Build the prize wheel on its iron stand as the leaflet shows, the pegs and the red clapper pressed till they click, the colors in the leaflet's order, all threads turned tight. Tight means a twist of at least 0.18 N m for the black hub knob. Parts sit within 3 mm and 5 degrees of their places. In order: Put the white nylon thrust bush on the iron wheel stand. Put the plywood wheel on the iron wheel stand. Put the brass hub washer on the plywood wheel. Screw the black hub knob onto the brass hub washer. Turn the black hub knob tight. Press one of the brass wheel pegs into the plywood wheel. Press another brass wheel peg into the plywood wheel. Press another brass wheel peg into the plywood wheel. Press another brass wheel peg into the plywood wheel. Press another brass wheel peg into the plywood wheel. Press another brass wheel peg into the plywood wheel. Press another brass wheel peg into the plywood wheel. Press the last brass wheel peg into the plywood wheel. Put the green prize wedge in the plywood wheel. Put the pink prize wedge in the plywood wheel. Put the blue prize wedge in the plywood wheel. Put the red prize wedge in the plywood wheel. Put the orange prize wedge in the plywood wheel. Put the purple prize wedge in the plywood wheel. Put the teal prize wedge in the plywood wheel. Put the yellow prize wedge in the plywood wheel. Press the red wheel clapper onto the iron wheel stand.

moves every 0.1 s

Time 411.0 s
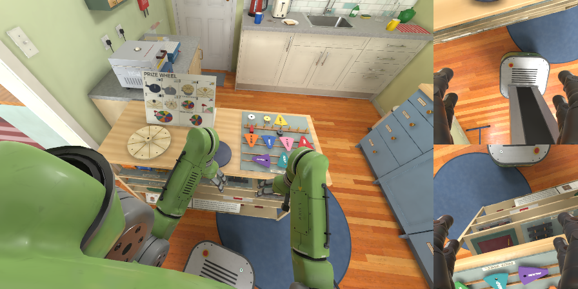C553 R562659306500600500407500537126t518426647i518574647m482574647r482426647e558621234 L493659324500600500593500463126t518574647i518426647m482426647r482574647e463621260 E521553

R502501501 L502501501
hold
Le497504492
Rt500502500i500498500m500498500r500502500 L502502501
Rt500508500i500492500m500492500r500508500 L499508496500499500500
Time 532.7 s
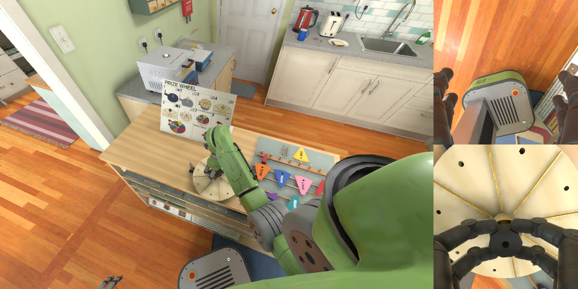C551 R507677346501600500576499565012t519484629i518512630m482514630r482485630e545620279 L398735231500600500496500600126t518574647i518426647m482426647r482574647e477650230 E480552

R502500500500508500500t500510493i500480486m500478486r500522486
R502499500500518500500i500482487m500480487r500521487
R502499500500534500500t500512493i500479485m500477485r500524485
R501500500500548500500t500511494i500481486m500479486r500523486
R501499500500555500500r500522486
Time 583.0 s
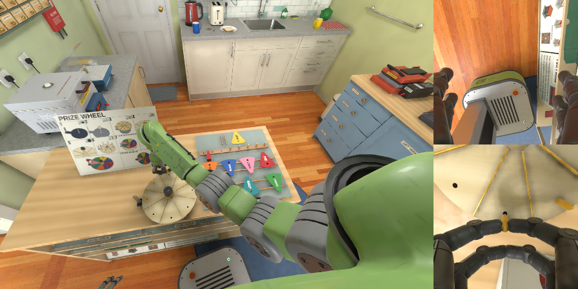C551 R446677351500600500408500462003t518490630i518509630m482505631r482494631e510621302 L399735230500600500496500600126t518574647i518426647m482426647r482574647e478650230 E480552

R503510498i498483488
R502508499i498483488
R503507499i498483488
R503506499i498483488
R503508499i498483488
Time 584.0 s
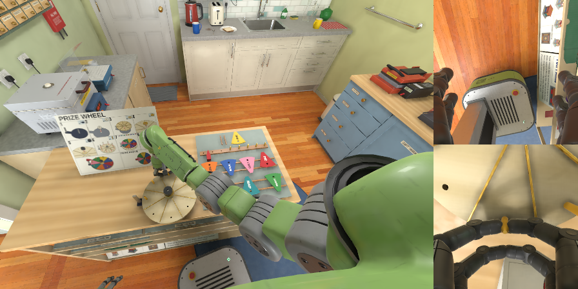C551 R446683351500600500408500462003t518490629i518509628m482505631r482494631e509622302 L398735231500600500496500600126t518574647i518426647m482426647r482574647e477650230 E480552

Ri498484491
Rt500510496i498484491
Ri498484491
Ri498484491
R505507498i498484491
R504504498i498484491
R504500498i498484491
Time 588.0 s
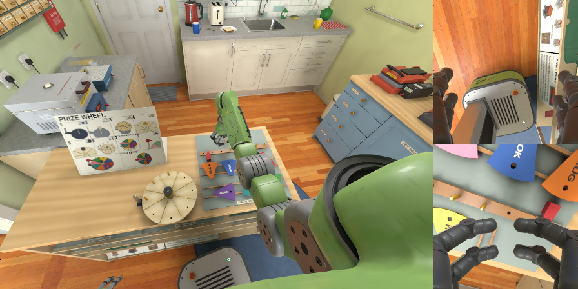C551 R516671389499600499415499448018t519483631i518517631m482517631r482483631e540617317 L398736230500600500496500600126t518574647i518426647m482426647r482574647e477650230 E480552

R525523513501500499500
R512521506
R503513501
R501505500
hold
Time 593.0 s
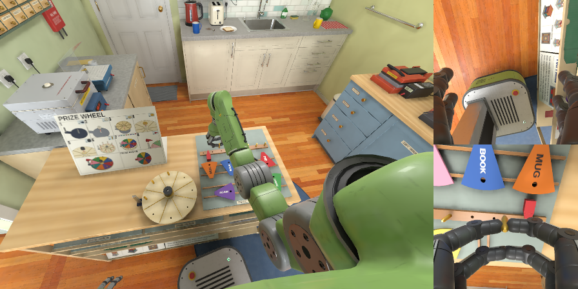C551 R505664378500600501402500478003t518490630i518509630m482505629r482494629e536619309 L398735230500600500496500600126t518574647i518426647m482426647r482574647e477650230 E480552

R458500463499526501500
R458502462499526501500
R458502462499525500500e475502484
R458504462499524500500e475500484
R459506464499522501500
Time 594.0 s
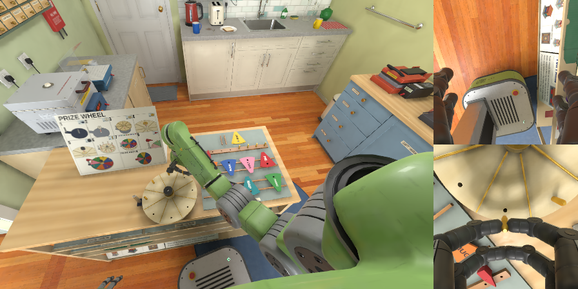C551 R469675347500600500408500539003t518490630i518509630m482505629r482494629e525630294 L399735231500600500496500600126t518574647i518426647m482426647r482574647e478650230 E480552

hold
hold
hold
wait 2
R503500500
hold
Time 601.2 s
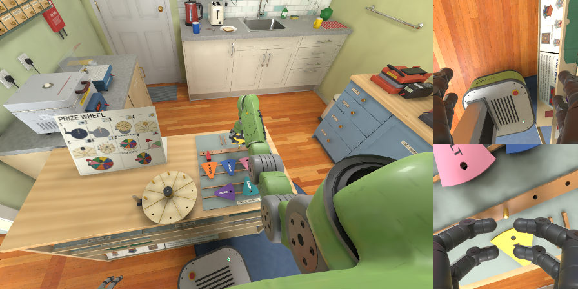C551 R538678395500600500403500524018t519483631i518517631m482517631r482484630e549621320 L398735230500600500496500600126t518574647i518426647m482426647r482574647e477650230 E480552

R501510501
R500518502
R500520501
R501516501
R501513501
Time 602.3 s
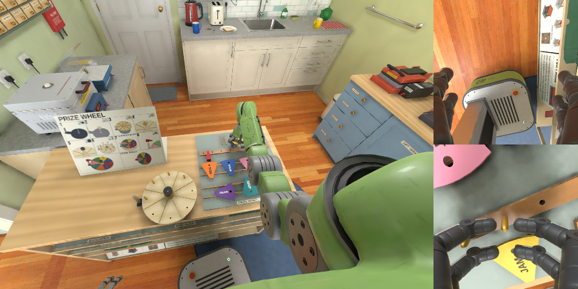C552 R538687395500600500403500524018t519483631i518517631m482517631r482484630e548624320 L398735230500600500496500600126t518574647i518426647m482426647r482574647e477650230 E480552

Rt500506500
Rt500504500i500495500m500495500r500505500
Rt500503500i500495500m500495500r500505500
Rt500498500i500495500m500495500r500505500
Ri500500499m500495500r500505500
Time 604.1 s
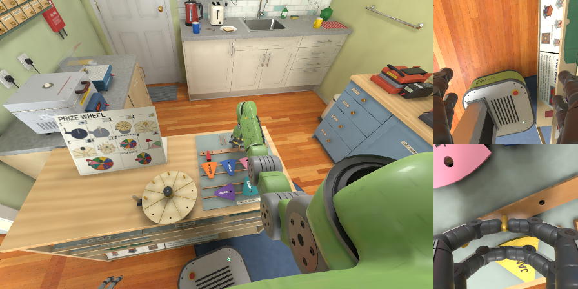C552 R538686395500600500403500524003t518490630i518509630m482505629r482495629e548623320 L398735230500600500496500600126t518574647i518426647m482426647r482574647e477650229 E480552

R498466496
R493459490500502500500
R484461481499507500500
R477468472499512501500
R471480465499516501500
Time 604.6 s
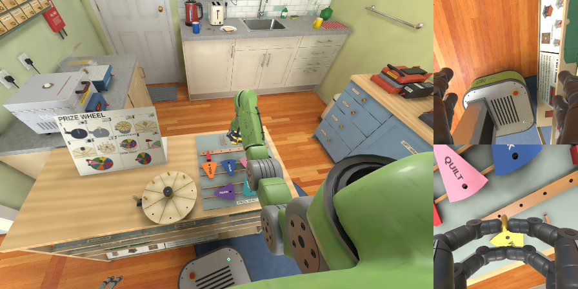C552 R531667388500600501405499532003t518490630i518509630m482505629r482495629e546622314 L398735230500600500496500600126t518574647i518426647m482426647r482574647e477650230 E480552

R468488461499519500500
R467496459498520500500
R467500458498520501500
R467502458499520501500e485499468 Le482504502
R466502459499521500500e486493469 Le483504502
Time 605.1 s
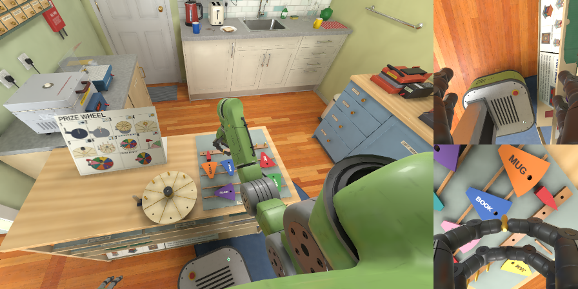C551 R514663367500600502422499562003t518490630i518509630m482505629r482495629e542626298 L398735230500600500496500600126t518574647i518426647m482426647r482574647e477650230 E480552

R466502458498521500500e487493473
R467502458499520501500e488495475 Le481503502
R467502458499520501500e489496477
R467503458499520501500e489496480 Le481504502
R467504459499518501500e489499483
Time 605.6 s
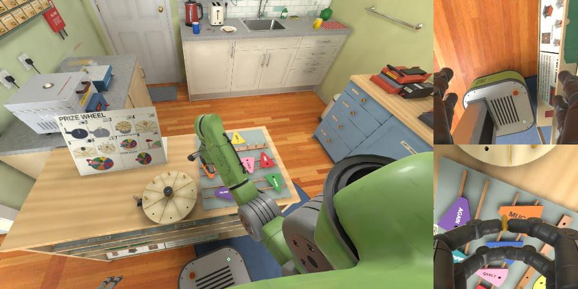C551 R496664346500600501450499586003t518490630i518509630m482505629r482495629e540625284 L398736231500600500496500600126t518574647i518426647m482426647r482574647e477650230 E480552

R468509459499514500500e488503487
R473519464499509500500
R479528472499505501500
R488528484
R496523493
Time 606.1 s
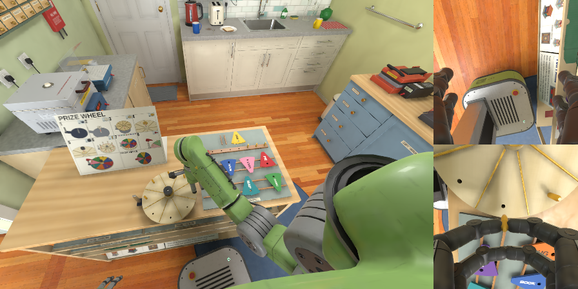C551 R482672330501600500464500593003t518490630i518509630m482505629r482495629e539631278 L398735231500600500496500600126t518574647i518426647m482426647r482574647e478650230 E480552

R500514498
hold
hold
hold
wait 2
R503501500
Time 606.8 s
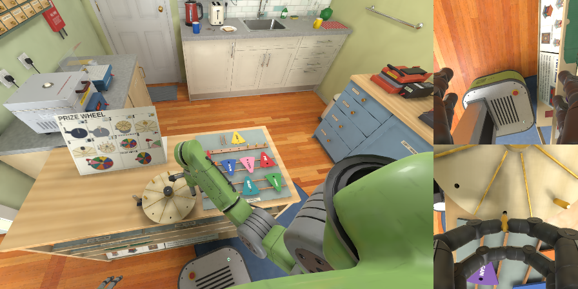C551 R482676329500600500463500593003t518490630i518509630m482505629r482495629e539633277 L398735231500600500496500600126t518574647i518426647m482426647r482574647e477650230 E480552

hold
hold
hold
R502506500
R502511501
R502513501
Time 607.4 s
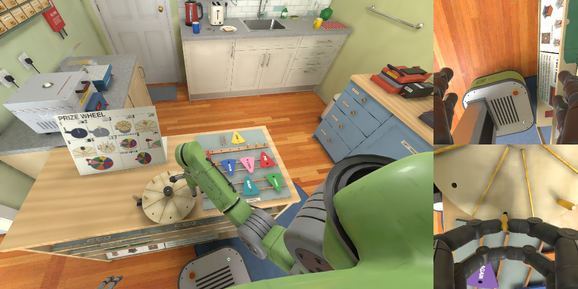C551 R482678329500600500463500593003t518490630i518509630m482505629r482495629e540634277 L398735231500600500496500600126t518574647i518426647m482426647r482574647e477650230 E480552

R502510501
R502509500
R503508499
R503509499
R503510499
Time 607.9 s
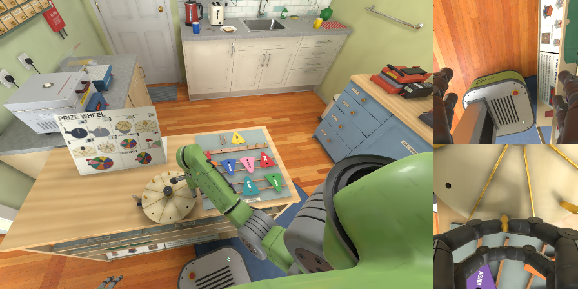C551 R482681329499600501463499593003t518490629i518509630m482505629r482495629e540636277 L398735231500600500496500600126t518574647i518426647m482426647r482574647e477650230 E480552

R503512499
R503513499
R503512499
Rt500510495
hold
hold
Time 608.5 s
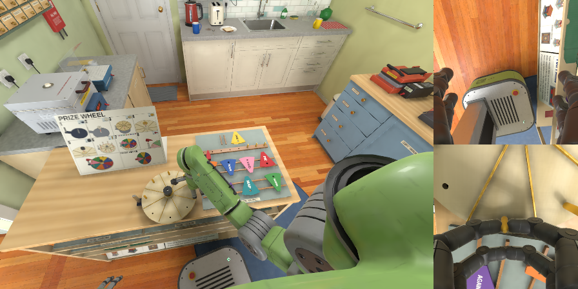C551 R482683329499600501463499593003t518490629i518509629m482505629r482495629e540637277 L398735231500600500496499600126t518574647i518426647m482426647r482574647e477650230 E480552

R503505499
R502502500
R502499500
R502497500t500508496i500486492m500489493r500511493
R502498500t500503498i500495497m500496498r500504498
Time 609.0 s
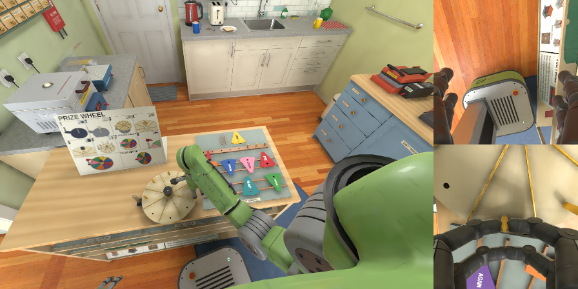C551 R482682329499600500463500593003t518490630i518509630m482505629r482495629e540636276 L398735231500600500496500600126t518574647i518426647m482426647r482574647e477650230 E480552

Rt500499499i500500499m500501500r500499500
R502500500t500498499i500501499
Ri500502500m500502500r500498500
Rt500498500i500502500m500502500r500498500
Rt500494501i500506500m500507500r500493500
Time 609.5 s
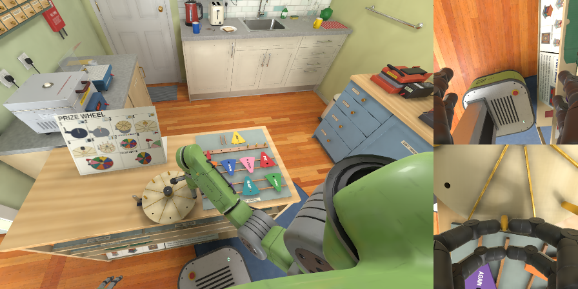C551 R482681329500600500463500593008t518487629i518511630m482508630r482492629e540636277 L398735231500600500496500600126t518574647i518426647m482426647r482574647e477650230 E480552

Ri500506500m500508500r500492501
Rt500497500m500508500r500493501
Rt500500501m500505501
Ri500501501r500498501
hold
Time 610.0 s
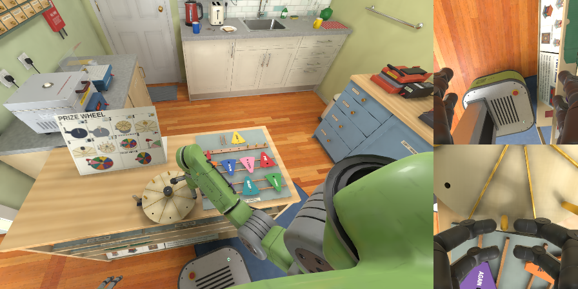C551 R482681329500600500463500593018t518483631i518517630m482517630r482484630e540636277 L398735231500600500496500600126t518574647i518426647m482426647r482574647e477650230 E480552

hold
R502490500r500499500
R504479503
R514472514500498500500
R526474526500495500500
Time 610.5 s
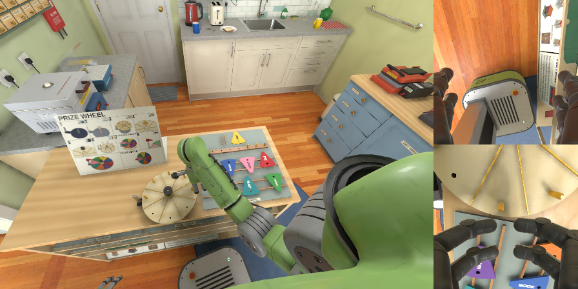C551 R485672333500600501461499592018t518483631i518517631m482517630r482483630e540633278 L398735231500600500496500600126t518574647i518426647m482426647r482574647e478650230 E480552

R536481535500484500500
R540491540500472499500
R541497542500462499500e496480518 Le481503502
R540500542500456499500
R541501542500452499500
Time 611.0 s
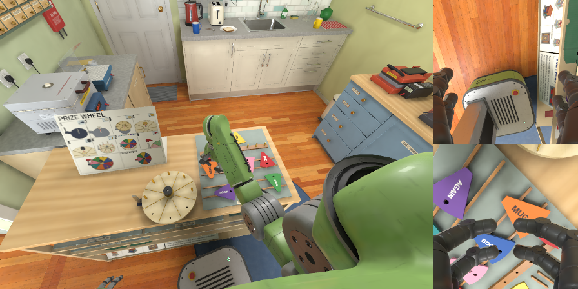C551 R505668353499600499416500554018t518483631i518517631m482517630r482483630e542624286 L398735231500600500496500600126t518574647i518426647m482426647r482574647e477650230 E480552

R541501542501451500500
R541501542501452500500
R541501542501452499500
R541501543501452499500
R540501543501452500500
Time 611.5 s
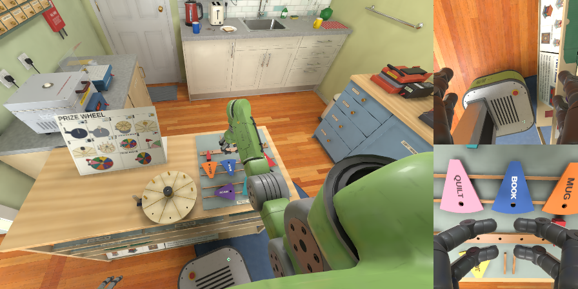C551 R526668375499600499404499471018t518483631i518517631m482517630r482483630e545617300 L398735230500600500496500600126t518574647i518426647m482426647r482574647e477650230 E480552

R540502543501455500500
R539504542501461499500
R537512540501472499500e502484529
R533520535501484500500
R522523524
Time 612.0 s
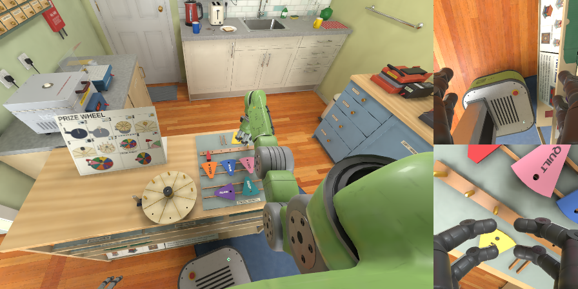C552 R545673394499600498431498428018t518483631i518517631m482517630r482483630e551609318 L398735230500600500496500600126t518574647i518426647m482426647r482574647e477650229 E480552

R510522513502498499500
R503515505
hold
R500502501
hold
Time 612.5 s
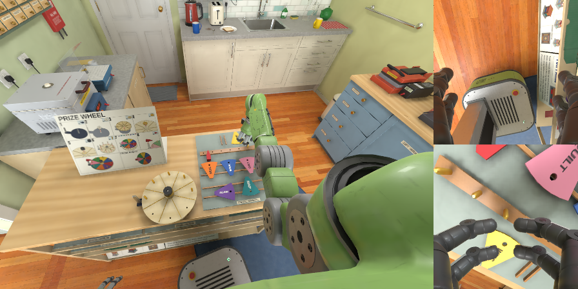C551 R546678396500600500431500427018t518483631i518517631m482517630r482483630e552611321 L398735230500600500496500600126t518574647i518426647m482426647r482574647e477650230 E480552

hold
hold
R500502502
R500502502
hold
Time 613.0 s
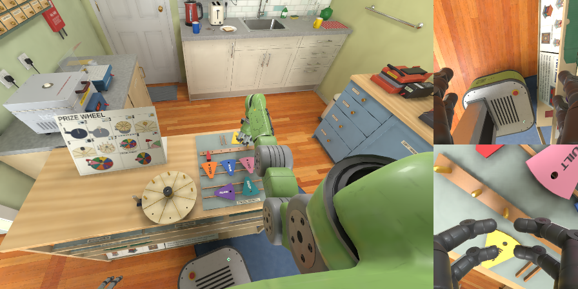C552 R546678396500600500431500427018t518483631i518517631m482517630r482483630e552611321 L398735230500600500496500600126t518574647i518426647m482426647r482574647e477650230 E480552

R501502501
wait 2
R501510501
R501518501
R500520501
R501516501
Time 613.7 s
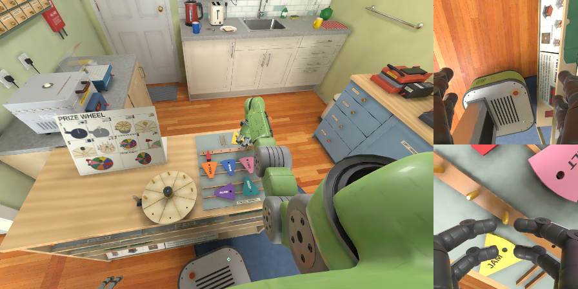C551 R546683396500600500431500427018t518483631i518517631m482517630r482483630e552613322 L398735230500600500496500600126t518574647i518426647m482426647r482574647e477650230 E480552

R501513501
R501511501
R501507501
hold
hold
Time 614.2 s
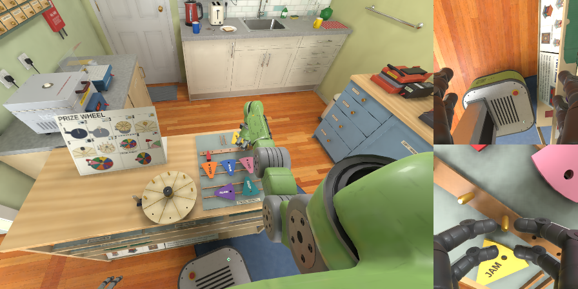C552 R546687396500600500431500427018t518483631i518517631m482517630r482483630e552614322 L398735230500600500496500600126t518574647i518426647m482426647r482574647e477650230 E480552

Rt500503500i500497500m500497500r500503500
Rt500506500i500495500m500495500r500505500
Ri500495500
Rt500504500i500495500m500495500r500505500
Rt500503500i500495500m500495500r500505500
Rt500503499i500495499m500495500r500505500
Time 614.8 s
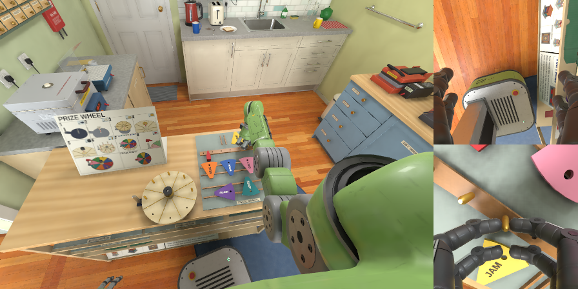C552 R546687396500600500431500427006t518489631i518511631m482511631r482489631e552614322 L398735230500600500496500600126t518574647i518426647m482426647r482574647e477650230 E480552

Rt500499499i500500499m500495500r500505500
Ri500500499m500495500r500505500
Rt500503498i500495497m500497498r500503498
Rt500508496i500488494m500492494r500508494
Rt500512493i500483489m500486489r500514489
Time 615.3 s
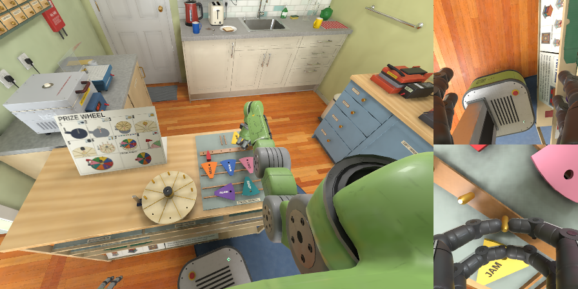C552 R546687396500600500431500427004t518490630i518510630m482506630r482494630e552614322 L398735230500600500496500600126t518574647i518426647m482426647r482574647e477650230 E480552

Rt500511493i500483490m500486490r500514490
Rt500511493i500482489m500485490r500515490
hold
hold
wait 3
R501491501
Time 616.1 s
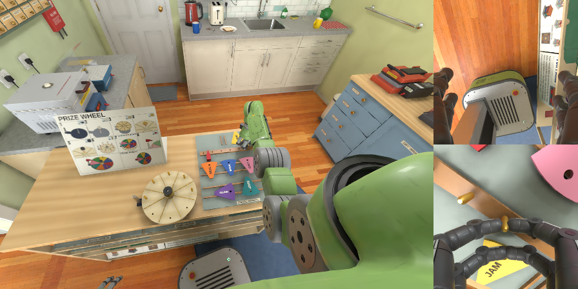C551 R546687396500600500431500427003t518490630i518509630m482506629r482494629e552614322 L398735230500600500496500600126t518574647i518426647m482426647r482574647e477650230 E480552

R501479500
R497466496
R492459490
R483461480
R474469470
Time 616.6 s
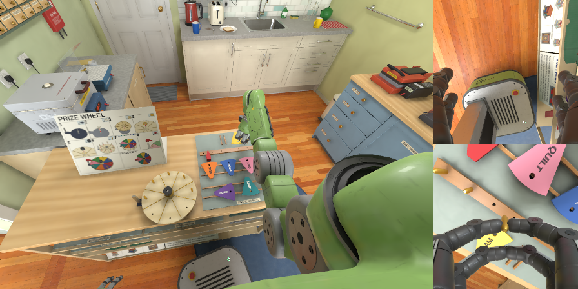C552 R540668390500600501431501427003t518490630i518509630m482506629r482494629e550610315 L398735230500600500496500600126t518574647i518426647m482426647r482574647e477650229 E480552

R468480463e481495465 Le483503502
R466489461e482498464
R465497459e483502464
R465500459e484507466
R465502459498501501500e486509468
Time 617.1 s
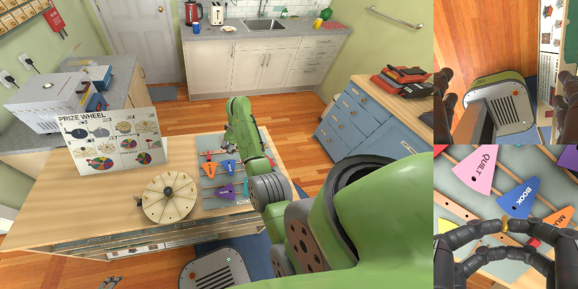C551 R522663369500600501431501427003t518490630i518509630m482506629r482494629e545612298 L398735230500600500496500600126t518574647i518426647m482426647r482574647e477650230 E480552

R465503458e487514471 Le483505502
R464502458
R464502458
R464502458
R465503457e490509481 Le482503502
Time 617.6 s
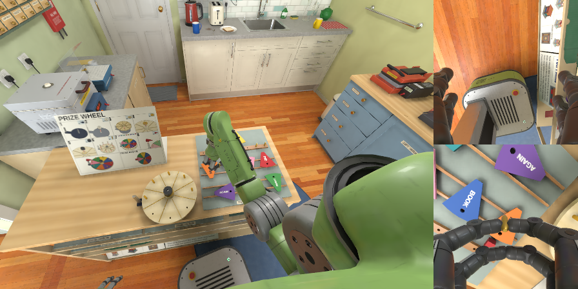C551 R502663348500600501431501428003t518490630i518509630m482506629r482494629e543618284 L398735231500600500496500600126t518574647i518426647m482426647r482574647e477650230 E480552

R465502458
R465502458
R465502458
R465503457
R466505457e485500494
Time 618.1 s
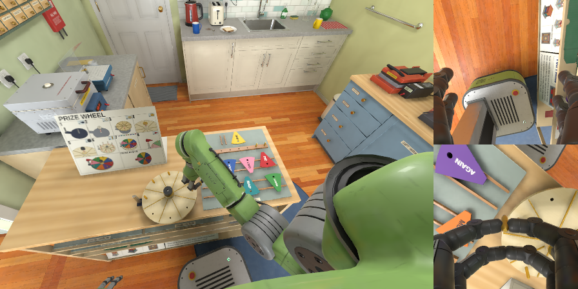C551 R483663327500600500431501428003t518490630i518509630m482506629r482494629e541622276 L398735231500600500496500600126t518574647i518426647m482426647r482574647e477650230 E480552

R467509458e483500496
R470518463
R476528471
R486529482
R495524492
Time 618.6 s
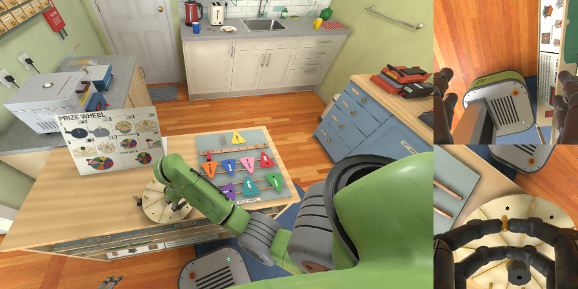C551 R471673312500600500431500428003t518490630i518509630m482506629r482494629e539627273 L398735231500600500496500600126t518574647i518426647m482426647r482574647e478650230 E480552

R500515497500501501500
hold
hold
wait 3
R503501500
hold
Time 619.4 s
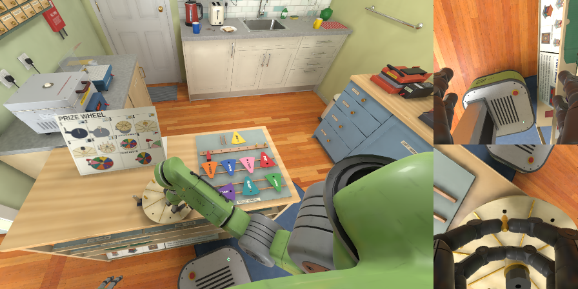C551 R470676311500600500430500429003t518490630i518509630m482506629r482494629e540629272 L398735231500600500496500600126t518574647i518426647m482426647r482574647e477650230 E480552

R503501500
hold
hold
R503506500
R503511499
R502512499
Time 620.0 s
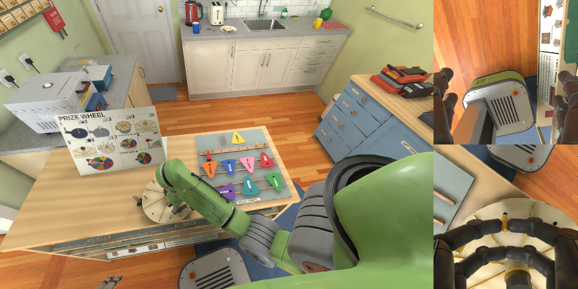C551 R471678311500600500430500429003t518490630i518509630m482506629r482494629e540630272 L398735231500600500496500600126t518574647i518426647m482426647r482574647e477650230 E480552

R502509500
R502508500
R502508500
R503508500
R503508500
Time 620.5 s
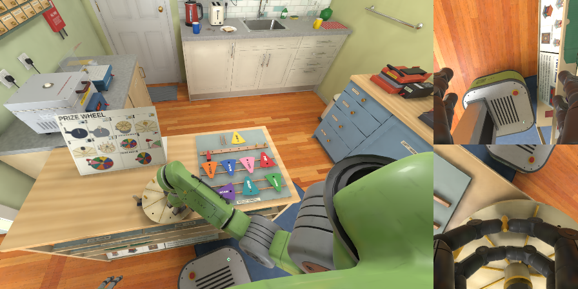C551 R471681311500600500430500429003t518490630i518509630m482506629r482494629e540631272 L398735231500600500496500600126t518574647i518426647m482426647r482574647e477650230 E480552

R504509500
R504511500
R504512500
R504512500
R504509500
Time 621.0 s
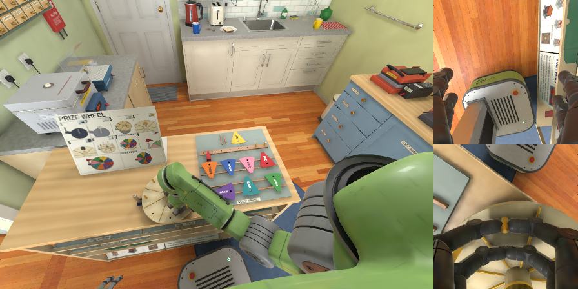C551 R470683311500600500430500429003t518490629i518509630m482506629r482494629e540632272 L398735231500600500496500600126t518574647i518426647m482426647r482574647e477650230 E480552

hold
hold
R504505500
R503502500
R503499500
R503497500t500508496i500486493m500489493r500511493
